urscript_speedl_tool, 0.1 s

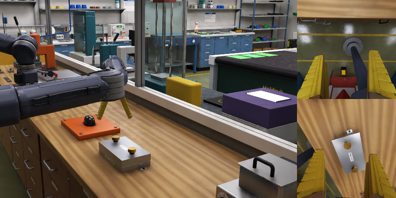R -154 506 1525, 0 100 0, 99 0 16, 110. L -476 404 1345, 0 100 0, 61 0 -79, 110. Camera 682, 0 26 97, 100 -1 0

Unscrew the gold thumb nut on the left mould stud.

speedl(in_tool([-0.010, 0.005, 0.081, 0.00, 0.00, 0.00]), a=5) # right
rq_move(93) # right
speedl(in_tool([0.000, 0.000, 0.000, 0.00, 0.00, 0.00]), a=5) # left
rq_move(0) # left
